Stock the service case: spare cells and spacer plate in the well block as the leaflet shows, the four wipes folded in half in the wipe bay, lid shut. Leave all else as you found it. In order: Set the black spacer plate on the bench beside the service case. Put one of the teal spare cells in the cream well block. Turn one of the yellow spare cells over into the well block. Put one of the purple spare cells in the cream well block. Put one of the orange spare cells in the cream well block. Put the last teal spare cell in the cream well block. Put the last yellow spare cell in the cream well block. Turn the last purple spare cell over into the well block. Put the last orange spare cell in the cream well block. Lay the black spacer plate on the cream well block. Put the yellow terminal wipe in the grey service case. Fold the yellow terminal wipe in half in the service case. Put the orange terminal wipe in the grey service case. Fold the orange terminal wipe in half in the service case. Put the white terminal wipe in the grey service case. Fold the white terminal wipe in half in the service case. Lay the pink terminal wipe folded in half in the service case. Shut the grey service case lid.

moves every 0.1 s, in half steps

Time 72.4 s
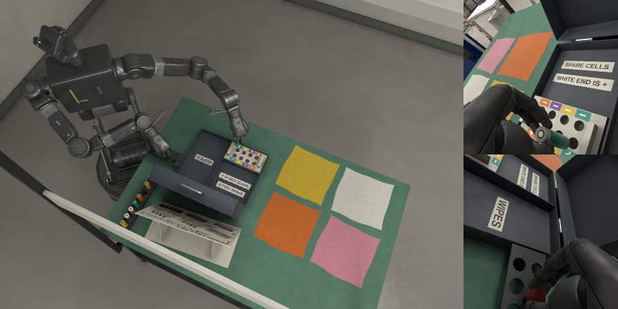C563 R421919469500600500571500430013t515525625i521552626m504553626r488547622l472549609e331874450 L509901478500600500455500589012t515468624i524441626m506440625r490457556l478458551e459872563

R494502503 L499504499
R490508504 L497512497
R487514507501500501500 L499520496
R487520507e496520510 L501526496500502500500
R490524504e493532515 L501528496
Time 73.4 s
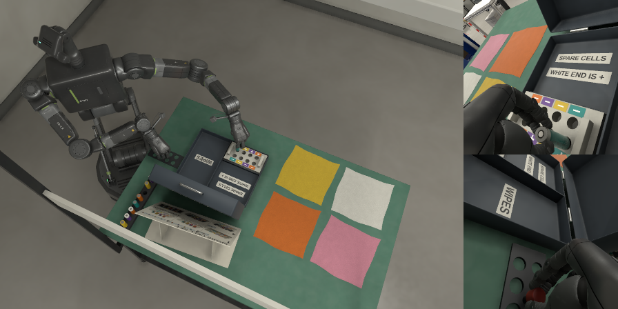C563 R418927471499600500571501430013t515525625i521551626m504553626r488547622l472549609e328881453 L510912476500600500456500590012t515468624i524441626m506440625r490457556l478458551e458875562

hold
hold
Rt499514496i499492497m501492496
Rt500505499i500497499m500497499 L497498500
Rt500499500i500501500m500501500r500501500 L497502500t503485495i497511496
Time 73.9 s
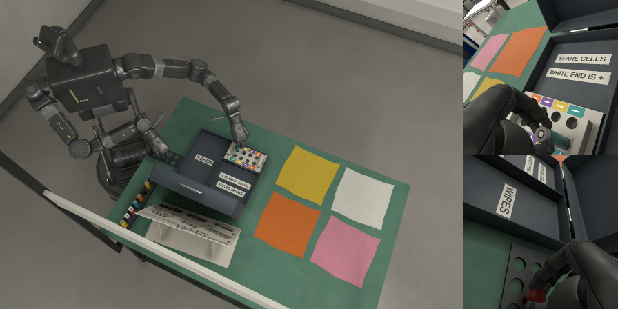C563 R418927471500600500571501430014t515523625i522552626m504553626r488547622l472549609e328881453 L510912476499600500456500590012t515468624i524441626m506440625r490457556l478458551e458876562

Rt500499500i500502500r500502500l500502500 L497504500
Rt500499500i500502500m500502500r500503500l500503500 L497506500
Rt500498500i500503500m500502500r500503500l500504500 L499506499
Rt500496500i500507500m500508500r500507500l499506500 L499506499
R499500499t500493499i500518500m500515499r500520501l500517500 L497510500
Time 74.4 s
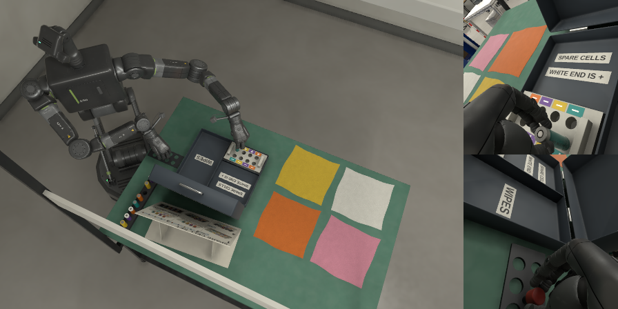C563 R418927471500600500571501430024t515520625i522557626m504559626r488553622l472554609e328881453 L510913476500600499456501590012t515468624i524441626m506440625r490457556l478458551e458876562

Rt500490499i499515499m500519499r500524501l500522500
Rt500493500i500516500m500515500r500517500l500519500
Rt500498500i500509500r500509499l500512500 L497508503
Rt500502500r500505499l501507500
Rt501505500l501504500
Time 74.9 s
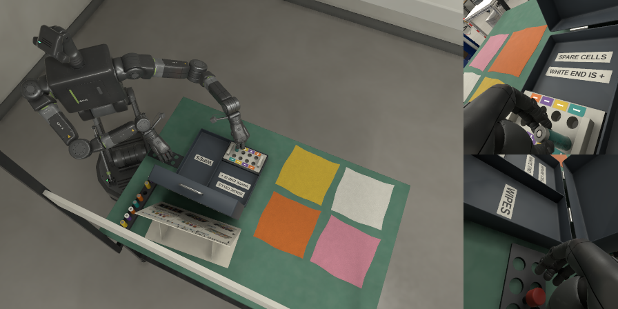C563 R418928471499600500571501430048t515514624i521576625m504577626r487576622l472578610e328881453 L510914476500600499456501590012t515468624i524441626m506440625r490457556l478458551e457877562

hold
Rt500502500
hold
hold
hold
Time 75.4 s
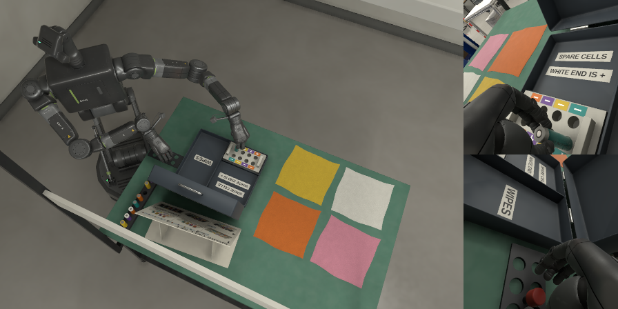C563 R418927471500600500571501430045t515517624i521577625m504577626r488577622l473579609e328881453 L510914476500600499456501590012t515468624i524441626m506439625r490457556l478458551e457877562

hold
hold
hold
hold
hold
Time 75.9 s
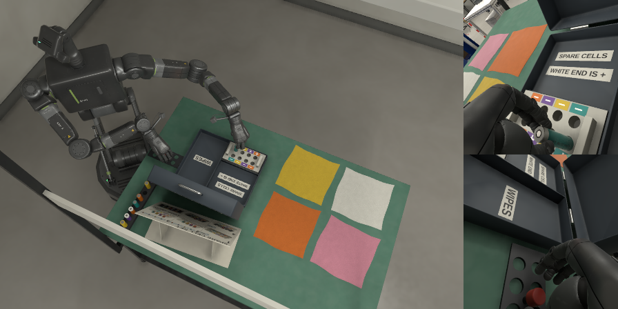C563 R418927471500600500571501430045t515517624i521577625m504577626r488577622l473579609e328881453 L510914476500600499456500590012t515468624i524441626m506439625r490457556l478458551e457877562

hold
hold
hold
hold
hold
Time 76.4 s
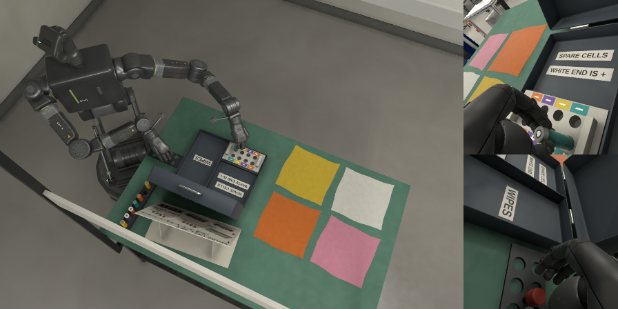C563 R418927471499600500571501430045t515517624i521577625m504577626r488577622l473579609e328881453 L510914476499600499456500590012t515468624i524441626m506439625r490457556l478458551e457877562

hold
Lt502486496
hold
hold
L500500500
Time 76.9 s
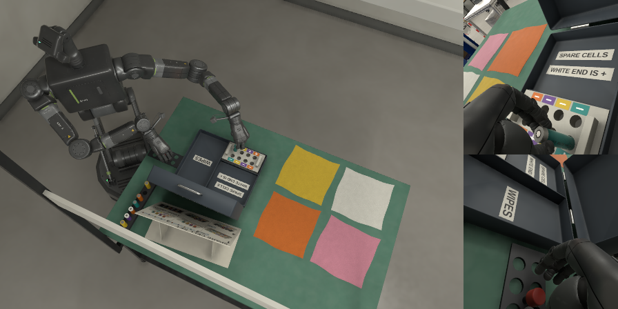C563 R418927471499600500571501430045t515517624i521577625m504577626r488577622l473579609e328881453 L510914476499600499456500590013t515468624i524441626m506439625r490457556l478458551e457877562

L501498499501500499500
L497496497501500493500
L492494500499500487500
L487494501497500483500
L487494501497500483500
